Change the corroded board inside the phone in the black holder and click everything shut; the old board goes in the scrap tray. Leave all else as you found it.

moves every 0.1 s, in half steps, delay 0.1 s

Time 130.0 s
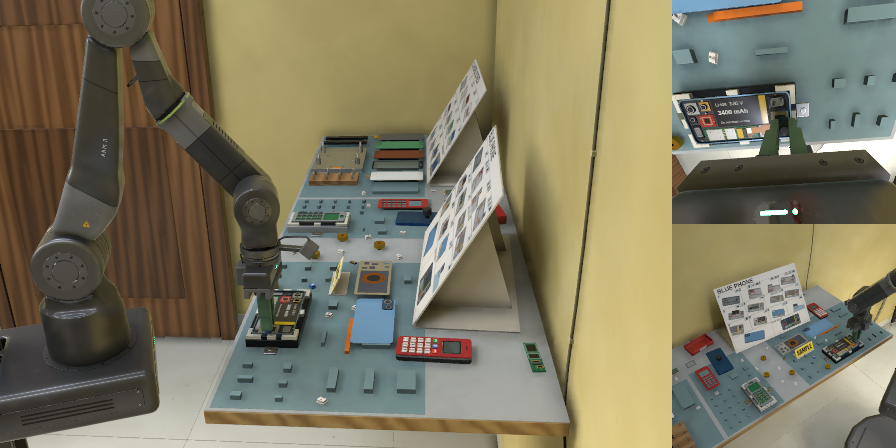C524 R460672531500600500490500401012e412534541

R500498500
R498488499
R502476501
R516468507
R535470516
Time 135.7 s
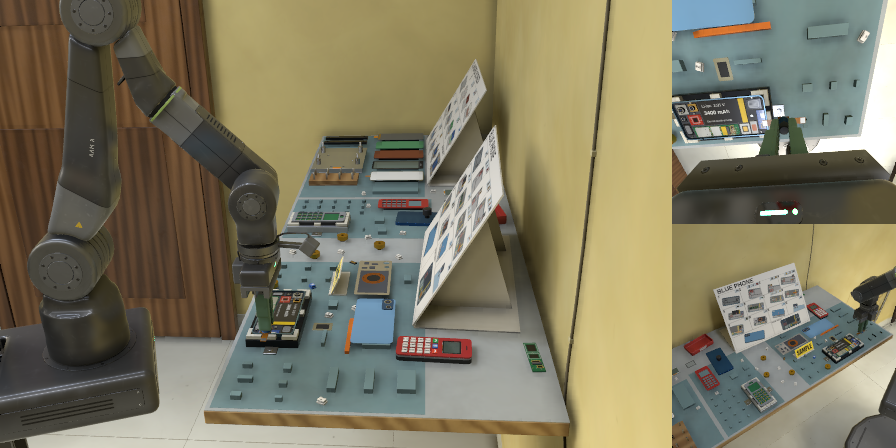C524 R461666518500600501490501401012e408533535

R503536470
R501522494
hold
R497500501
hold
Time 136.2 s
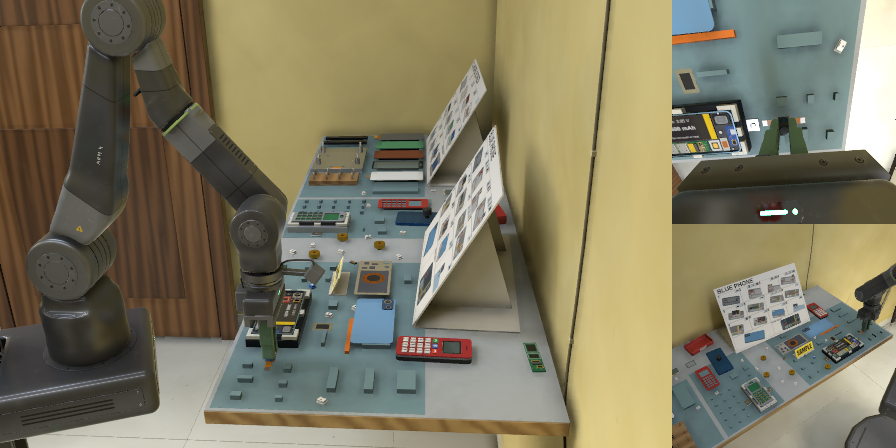C524 R463672509500600500490500401012e416536531

hold
hold
R500516500
R500530500
R500526500
R497512501498500499500
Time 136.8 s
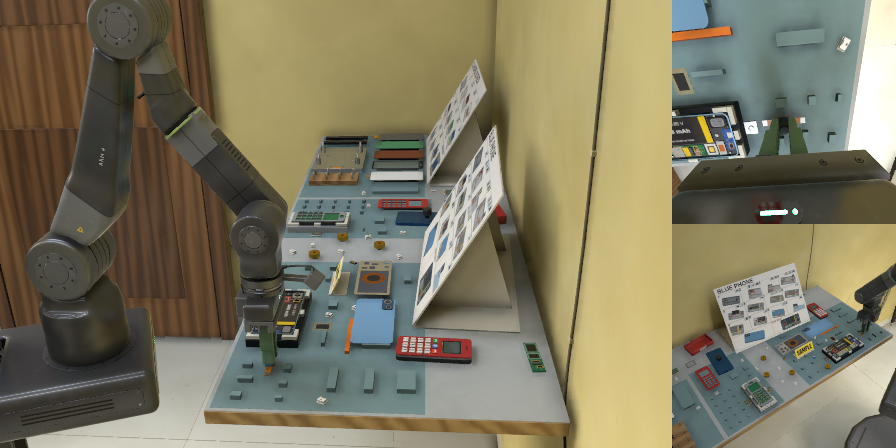C524 R463675509500600500490500401012e420538531

R497504501487500500500
R498502504474500504500
R499502506470500504500
R500504504468500503500
R498506504468500503500
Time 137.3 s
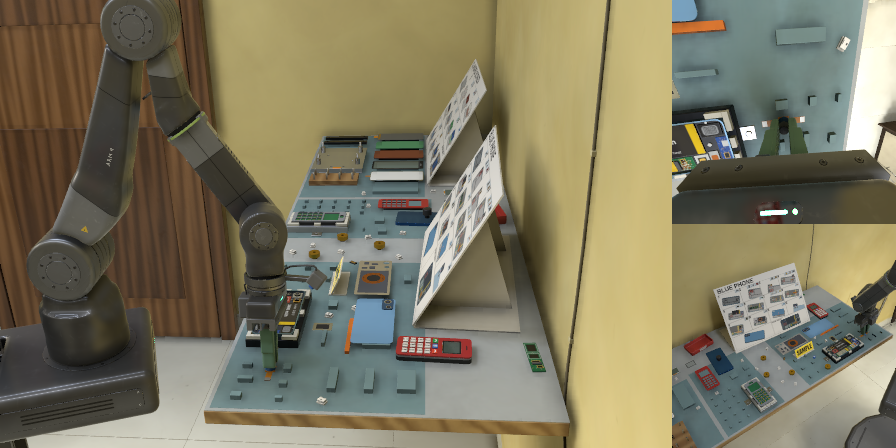C524 R462677509498599485490485402012e422539535

R500504504470500504500
R501492503479500502500
R499478502
R498460505505500498500
R496450518513500500500
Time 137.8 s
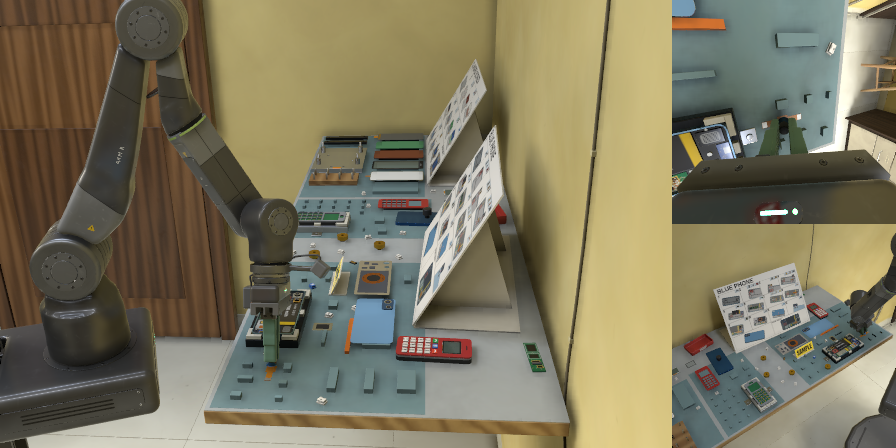C524 R463675510497593464490464407012e423539541

R494454546516500499500
R494464576516500499500
R492480595516500499500
R493494602518500499500
R492500604518500499500
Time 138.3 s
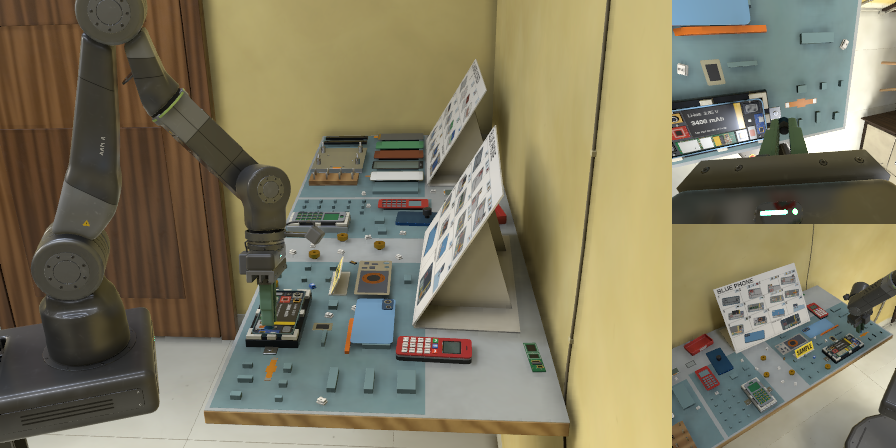C524 R461665525498597477490477403012e408533543

R492502604518500499500
R492502600519500498500
R492500593519500498500
R494500572518500499500
R495500548516500499500
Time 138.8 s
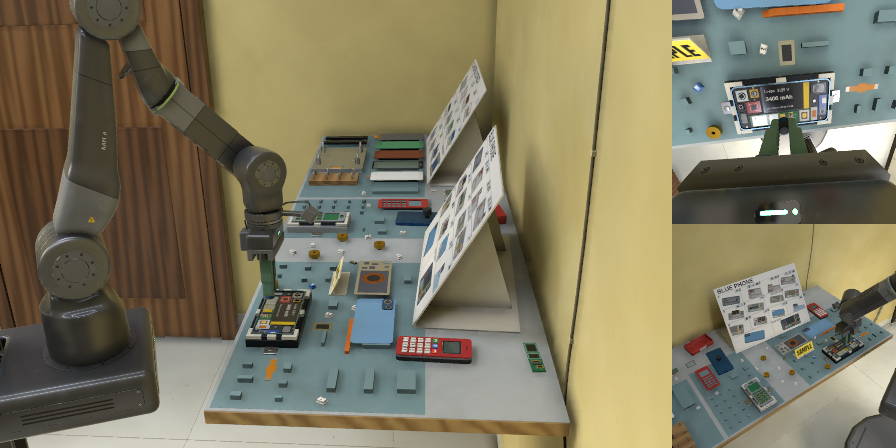C524 R459665552500600492490492401012e404533549

R498500523
hold
R500500500502500501500
hold
hold
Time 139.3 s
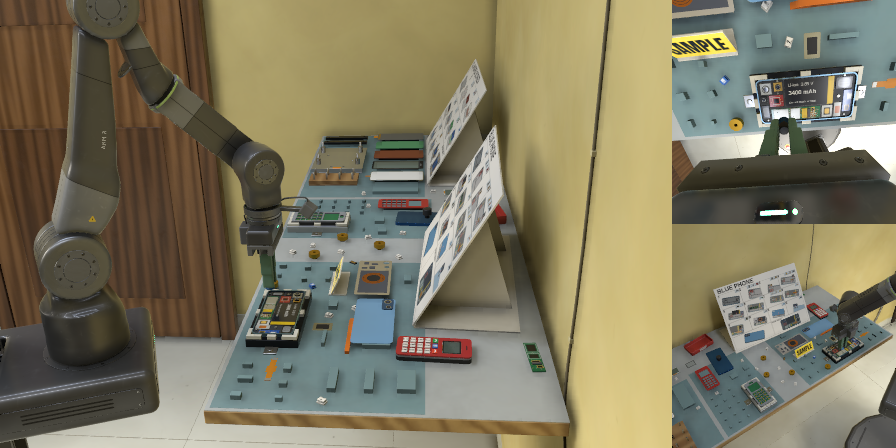C524 R458665559500600500490500400012e403533549

R498522499
R498542499
R498536499
R500518500
R498510499
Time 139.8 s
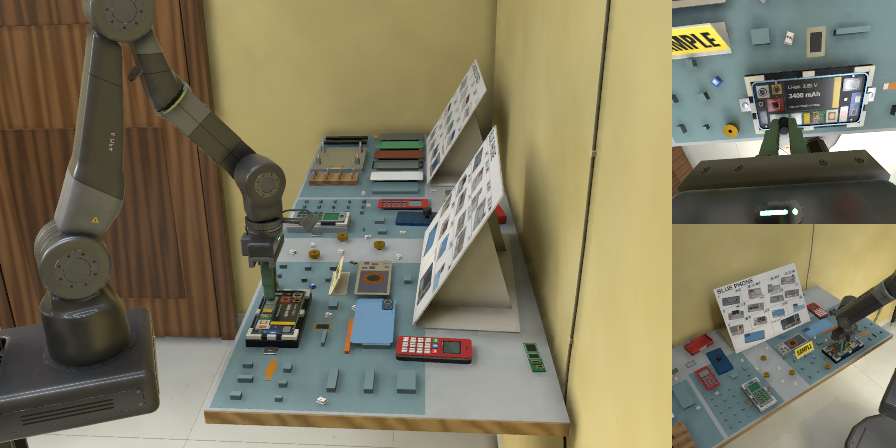C524 R458671558500600500490500401012e409535552

R498508499
R498504499
R498498499
R498488499
R499476502
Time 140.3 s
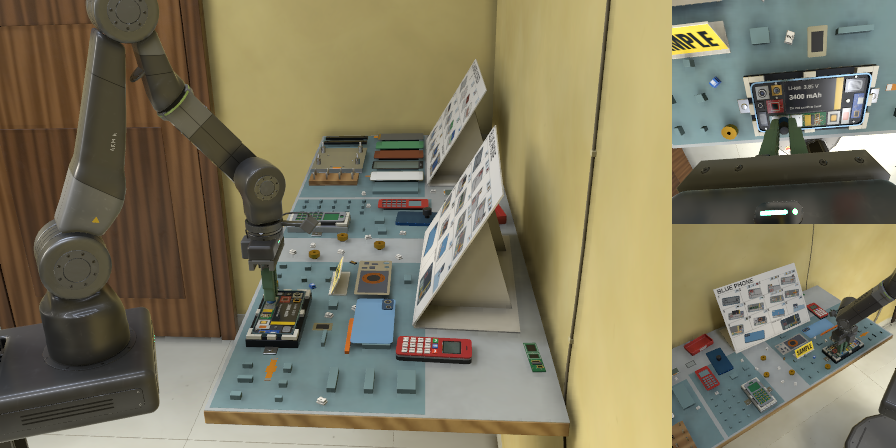C524 R458672558500600500490500401012e410535553

R502468519
R508468541
R515478568
R520490591
R521498602
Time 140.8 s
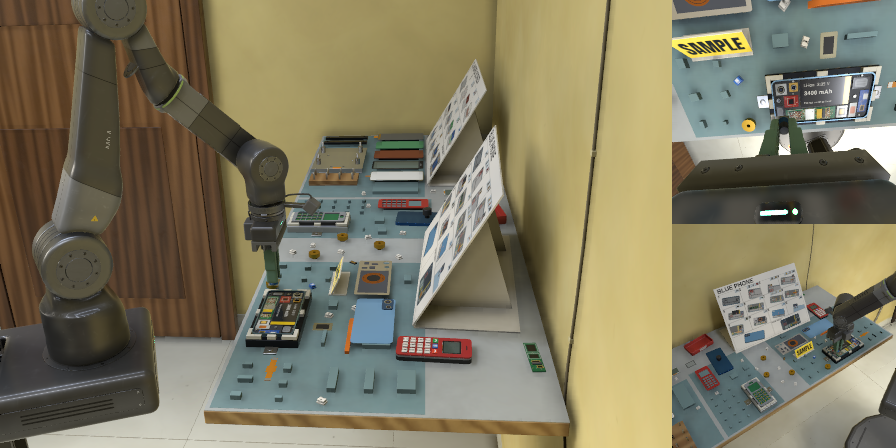C524 R460665567500600500490500401012e405534553

R521500602
R519512597
R516524584
R511532553
R504532524
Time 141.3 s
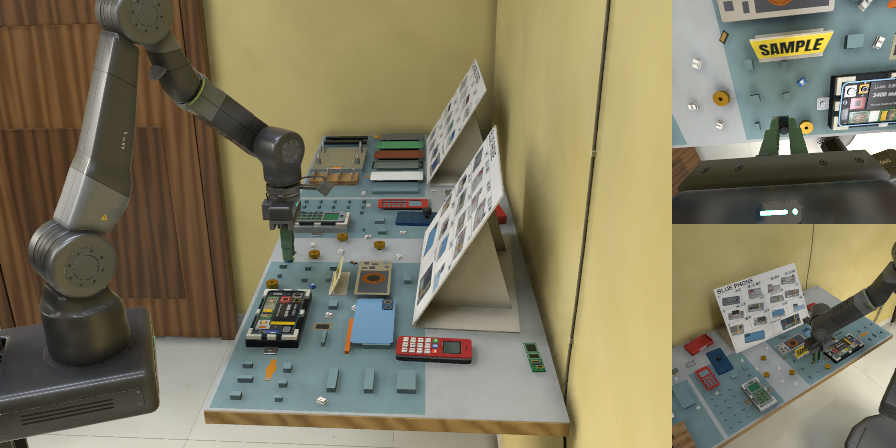C524 R465668594500600499490499401012e411539567

R502520505
hold
R499500497
hold
R498502499
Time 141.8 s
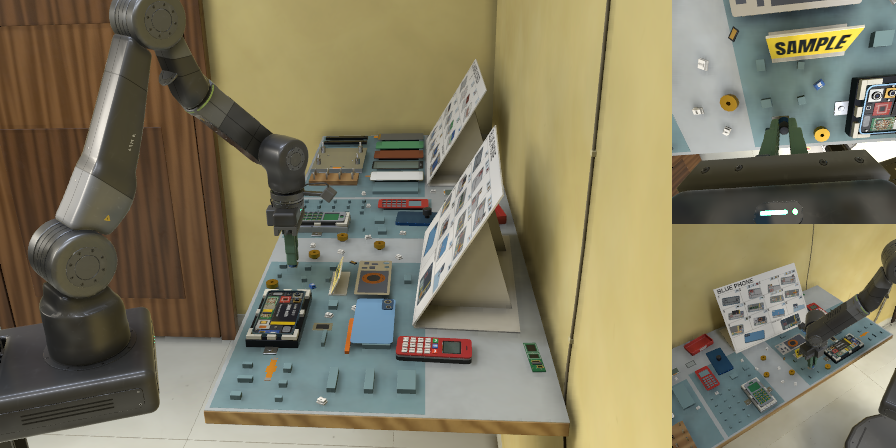C524 R466672597500600500490500400012e414542571

R496514498
R496528498
R499524497
R498512499498500499500
R498504499484500501500
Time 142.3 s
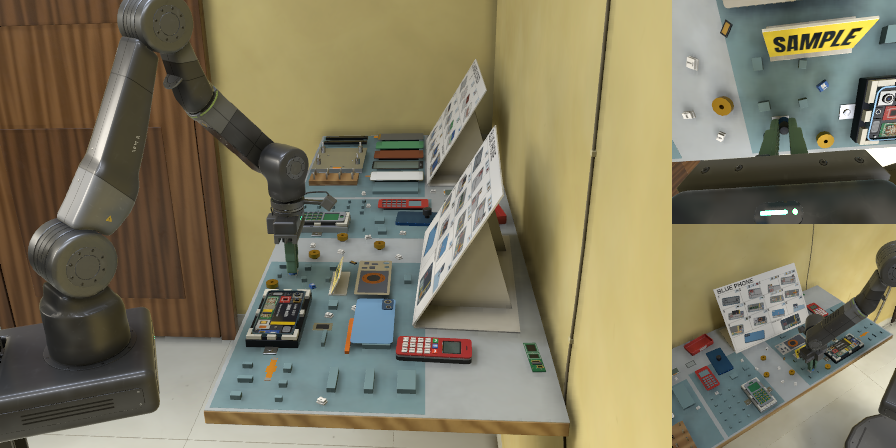C524 R466677597500600500490500401012e417543573

R499504502468500503500
R501506503461500504500
R501508503461500504500
R499512502463500505500
R499512502465500504500
